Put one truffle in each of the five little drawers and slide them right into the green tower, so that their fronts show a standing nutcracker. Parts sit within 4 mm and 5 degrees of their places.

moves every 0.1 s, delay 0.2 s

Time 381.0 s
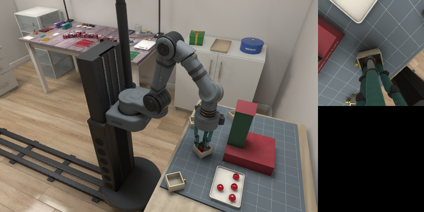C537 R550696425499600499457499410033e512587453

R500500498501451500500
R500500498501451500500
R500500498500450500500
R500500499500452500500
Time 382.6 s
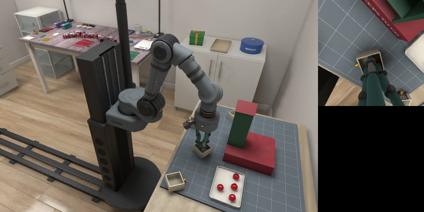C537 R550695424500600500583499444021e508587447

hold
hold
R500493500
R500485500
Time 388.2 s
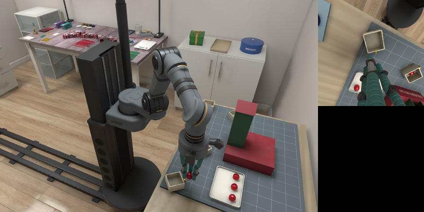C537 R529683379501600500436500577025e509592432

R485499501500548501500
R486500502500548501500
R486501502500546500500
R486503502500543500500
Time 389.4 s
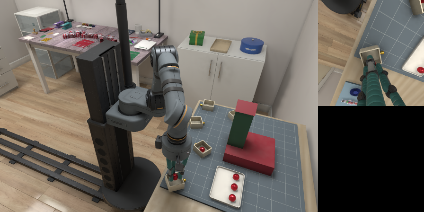C537 R516686381501600500571500570025e506592435

R501515501
R500515500
R500515500
R500513501
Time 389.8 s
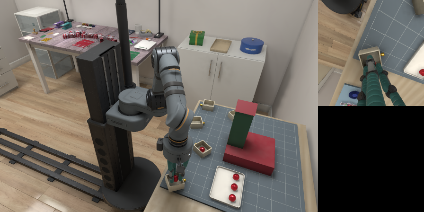C537 R517690381500600500571500571025e507593434

R500511501
R500508500500500500503
R500504500
hold
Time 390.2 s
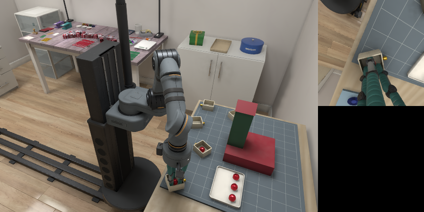C537 R517696382500600500571500571025e508594432

R500497500
R500494500500500500506
hold
hold
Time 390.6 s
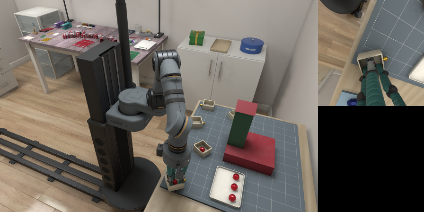C537 R517697381500600500571500571028e508594432

hold
R500500500500498500500
R500499500500489500500
R501499500499478500500
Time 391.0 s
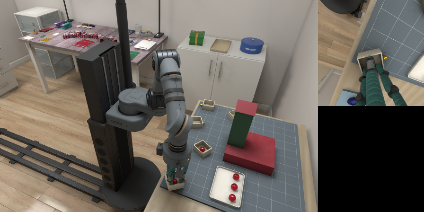C537 R517696381500600500571500571033e508594432

R501500501499464500500
R501500501500453500500
R501500501500449500500
R501500501500448500500
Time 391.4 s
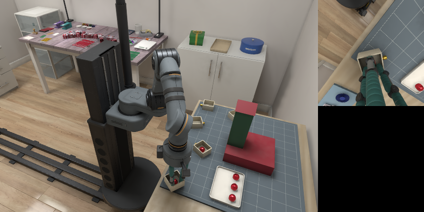C537 R517696382500600499545501589033e508593433

R501500502500448500500
R500500502500449500500
R500500501500458500500
R500500501500470500490
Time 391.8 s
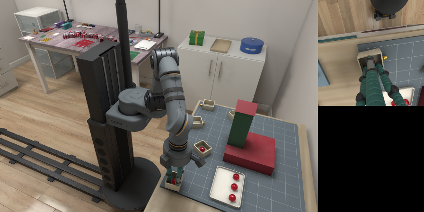C537 R517696382500600500470500595033e506592432

R500500501500484500490
R500500500500495500490
R500500500500500500493
R499500500500497500500
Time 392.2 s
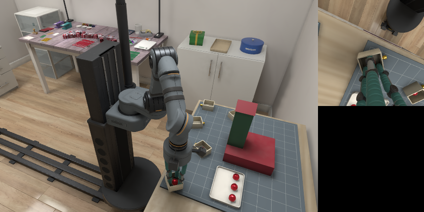C537 R517696383500600500430500571027e505592432

R497500500500477500500
R495501499500460500500
R495501498500469500500
hold
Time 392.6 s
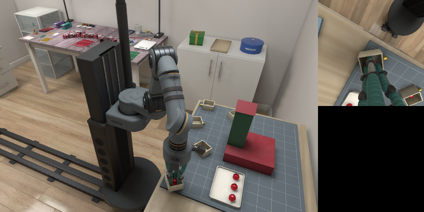C537 R517695383500600500420500560021e505591432

R500502500
hold
R500500500
R500493500
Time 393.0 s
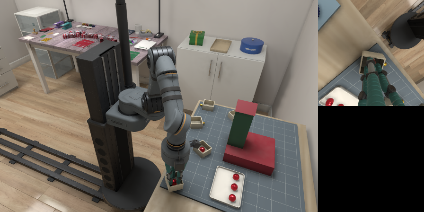C537 R516695382500600500407501536021e503591431

R501485500
R505478501
R512477501501500500515
R528482502
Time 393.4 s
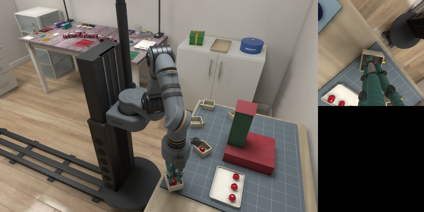C537 R516691382500600500407501536021e503590433

R545489503500501500500
R556495505500502500500
R560498506
R561501505500501500500
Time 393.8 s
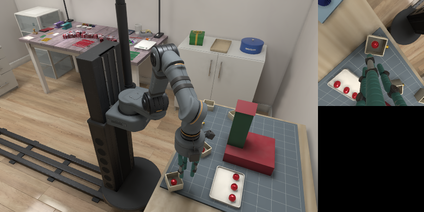C537 R530684383500600500407500537036e507590435

R561502504500502500500
R561503505
R559504505500501499500
R554507504
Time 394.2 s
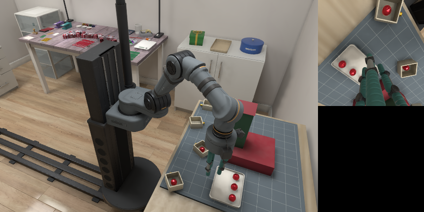C537 R556684385499600500408499540036e522596432

R546509503499501498500
R529511502
R514511500
R504507499500500499500
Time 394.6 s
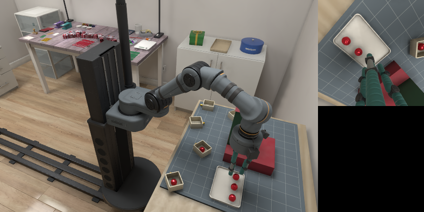C537 R578688387499600500409499541036e536605429

hold
R500500499
hold
R500502499
R500508500
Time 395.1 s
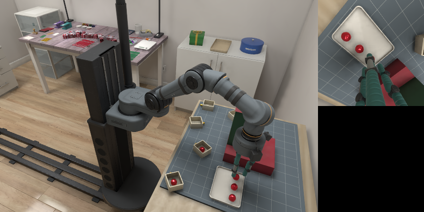C537 R580690387500600500409500541036e539608428

R500515501
R500517501
R499514500500500500487
R500508500
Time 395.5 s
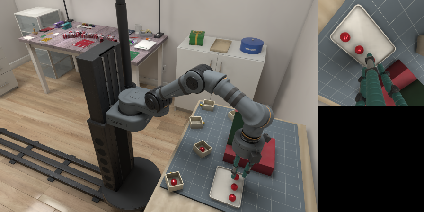C537 R580693387500600500409500541036e539608428

hold
hold
hold
hold
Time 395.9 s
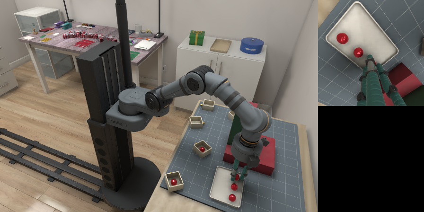C537 R580697387500600500409500541026e540609428

R500498500
R500492500
R498484500
R492475502
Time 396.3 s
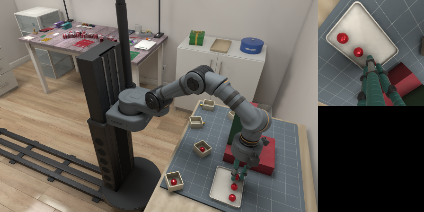C537 R580697387500600500409500541025e539609428

R483471505
R468476510500501500500
R453485514
R446493520
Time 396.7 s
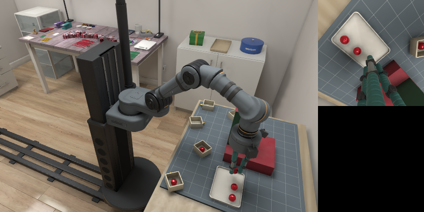C537 R575686389501600500409501541025e535604430

R446498526500501501500
R452500535
R459499543501501501500
R469499551
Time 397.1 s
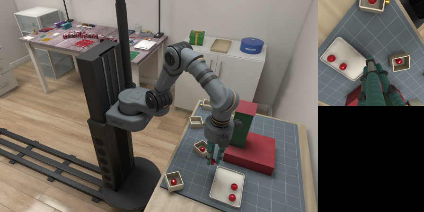C537 R552683398501600499410502543025e520592442

R479500557501501502500
R490500560501501502500
R498500561
R504500561502501501500
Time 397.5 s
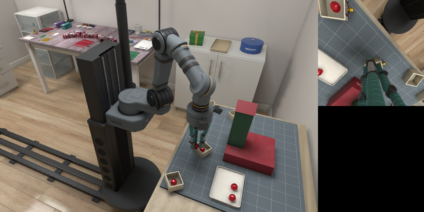C537 R541683420502600499410502544025e508586462

R509500562
R513500560501501501500
R515500558501501501500
R514502553
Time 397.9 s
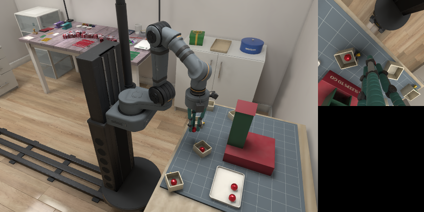C537 R543683446501600499411501545025e502585481

R512505545
R508508529
R504509515
R502506505
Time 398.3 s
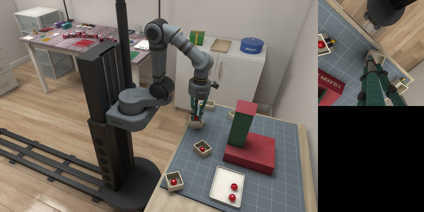C537 R548684467500600499411501545025e500586491

hold
hold
hold
R501505499
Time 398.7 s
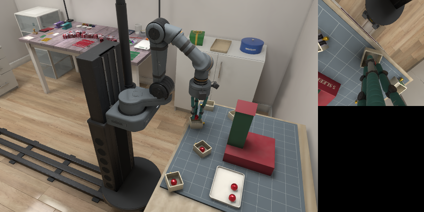C537 R549686469500600500411500545025e501585491

R502511498
R502515498
R502515499
R501514500
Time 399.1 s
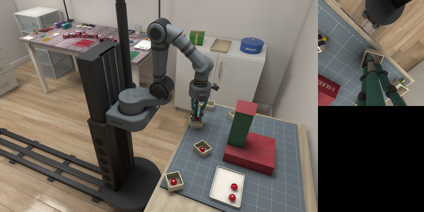C537 R549690469500600500411500545025e503585490

R500513501
R500511500500501500500e509501501
R500508500500501500503e508501503
R500504501500500500500
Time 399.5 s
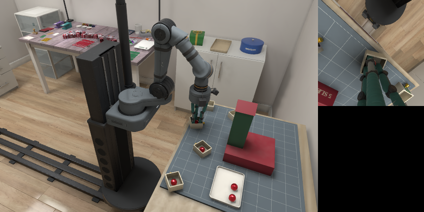C537 R550696469500600500411500546025e507585489

hold
R500497500
R500494500500500500506
hold
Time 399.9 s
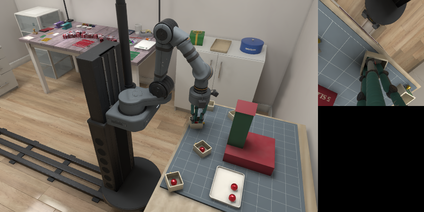C537 R550697469500600500411500546028e509585489

hold
R500500500
R500500500500498500500
R500500500500489500500e502500505
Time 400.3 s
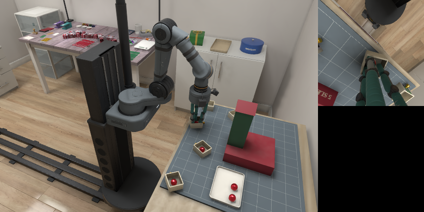C537 R550696469500600500411500546033e508585490

R501500500500479500500e504500507
R501500501500466500500
R501500500499455500500
R501500500499451500500
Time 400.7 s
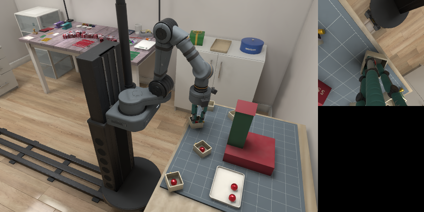C537 R550696469500600500403500525033e509585491

R502499501500451500500
R501500502500450500500
R500500501500450500500e498500496
R500500501500450500500
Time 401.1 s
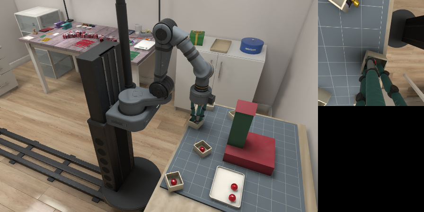C537 R551696469500600500411500454033e509585489

R500500502500451500500
R500500502500450500500
R500500501501450500500
R499500502501451500500
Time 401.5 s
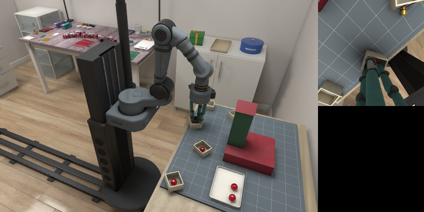C537 R551696470500600499466499406033e507585487

R499500501500452500500
R499500501500461500500
R499500501500472500490
R499500500500485500490
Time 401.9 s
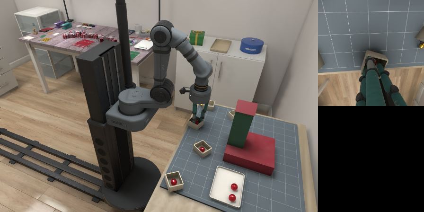C537 R550696471500600500537500407033e506585483

R500500500500495500490
R500500500500500500493
R500500500500505500500
R499500497501524500500
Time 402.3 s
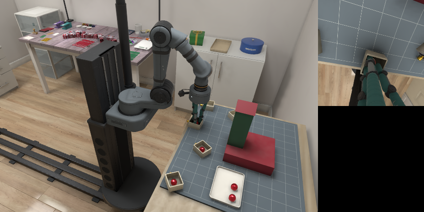C537 R550696471500600500555500416022e505585481

R498500495501540500500
R498501496500531500500
R499501499500513501500
hold
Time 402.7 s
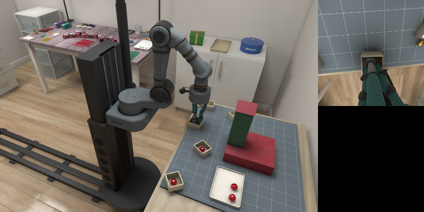C537 R550695470500600500520500402020e505585482

hold
R500492500
R500483499
R501477493
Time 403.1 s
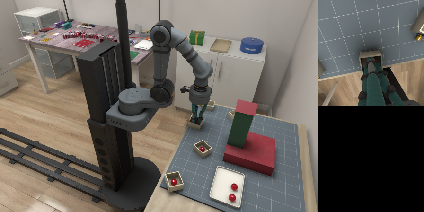C537 R549695469499600501515501401020e505585483

R501475485500499500516
R503481467500497500500
R506488450500496500500e512499480
R507495439500496500500
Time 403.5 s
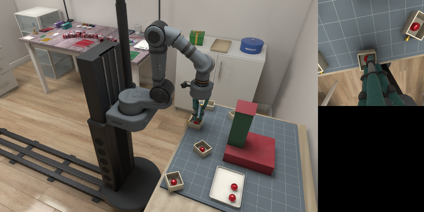C537 R550685465500600500516500401023e500586483

R507498436499496500500
R508499435499495500500
R509500435499495500500
R511501435499496500500
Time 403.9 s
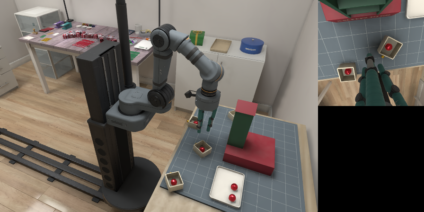C537 R553683439500600501522501403036e507585471

R513501436499496499500
R516501436499496499500
R518501437499496499500
R522502438498496499500
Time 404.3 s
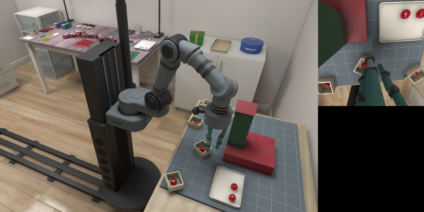C537 R558683412499600501529501404036e517588451

R526504441498496499500
R528507447499497499500
R527510455499498499500
R519513470
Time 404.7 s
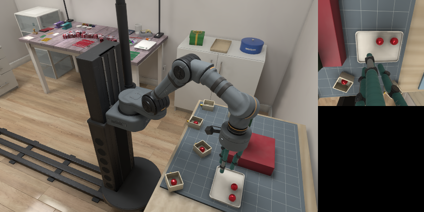C537 R567684386499600501534501406036e527599430

R510514486
R504508496
hold
hold
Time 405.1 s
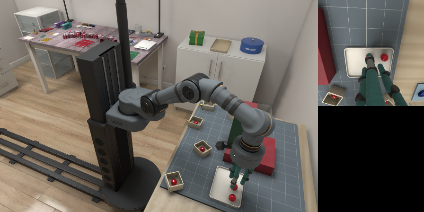C537 R574690375499600501535501406036e535611418

hold
R503508501
R504517502
R503519502500500499500
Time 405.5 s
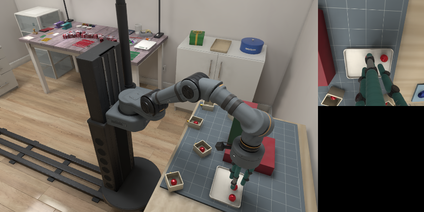C537 R574690375500600500535500406036e534611418

R501515500500499499487
R499507500
R500502500
hold
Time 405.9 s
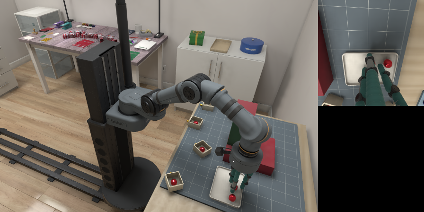C537 R575697376500600500536500407035e535612418

hold
hold
R500499500
R500492500
R499484501
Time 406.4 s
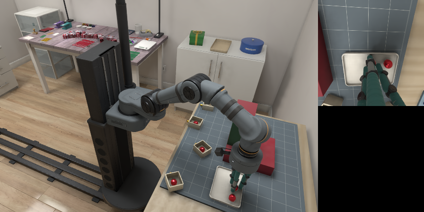C537 R575697376500600500536500407025e535612418

R494474505
R487469512
R475476525500499500500
R465486536500498501500
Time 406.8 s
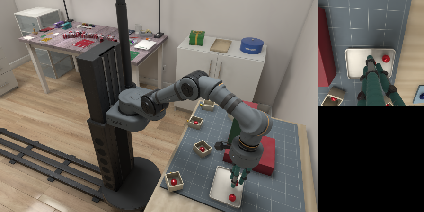C537 R574689377501600500536500407025e534610419

R464494546500497501500
R469498552501495501500
R478500557501493501500
R487500560501491501500
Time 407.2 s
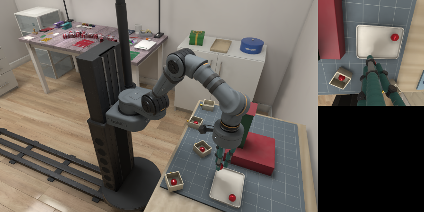C537 R560683393501600499539499408025e522595433

R497500562501488502500
R504500563501487502500e495493539
R511501561501487501500
R517501560501487501500
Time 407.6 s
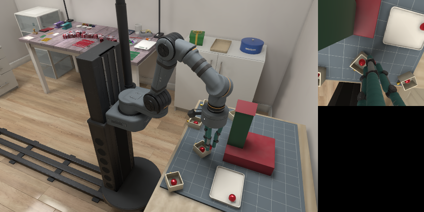C537 R555683419501600499553499415025e513587452

R523500558501488501500
R528499556501489501500
R533499553501490500500
R537500549501492500500
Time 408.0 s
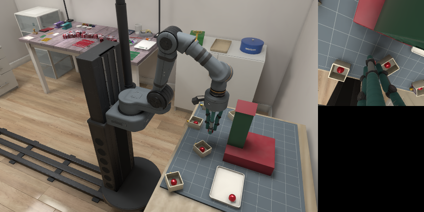C537 R563683444500600499567499426025e513586466

R541500545501493500500
R544500543501494500500
R547500540501495499500
R549500536501496499500
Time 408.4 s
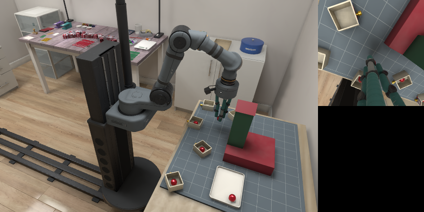C537 R580683465499600499576500435025e524588474

R547502532501497499500
R541504527500497498500
R527507517500498498500
R513509508
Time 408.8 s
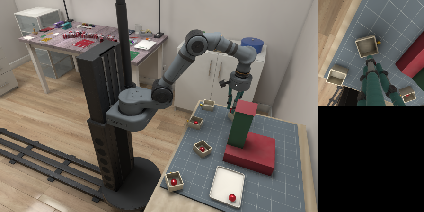C537 R600684480499600500579501439025e542595481

R505506501
hold
hold
hold
